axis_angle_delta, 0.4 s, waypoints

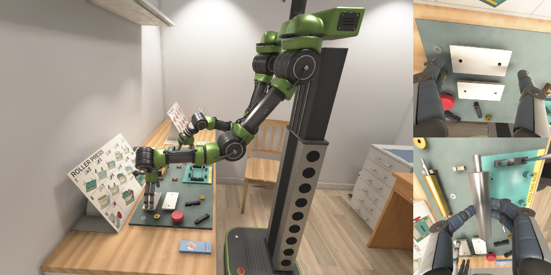R 518 -9 975, 1 1 -100, -100 0 -1, 20, tips 0 -18 144, 12 19 146, -12 19 146. L 633 253 913, 0 0 -100, 0 -100 0, 126, tips 0 75 146, 12 -74 146, -12 -74 146. Base. Camera 378 1008 1510, 2 -93 -37, -100 -4 3

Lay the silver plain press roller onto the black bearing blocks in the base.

right position: -6.9 0.1 -0.7; rotation: -0.05 0.77 0.64 0.8; gripper: 0.6; thumb: 0.0 2.1 -0.9; index: 0.0 -1.9 -0.7; middle: 0.0 -1.8 -0.7
left position: 0.0 0.0 0.0; thumb: 0.0 0.0 0.0; index: 0.0 -0.1 0.0; middle: 0.0 0.0 0.0
base: 0.0 0.0 0.0
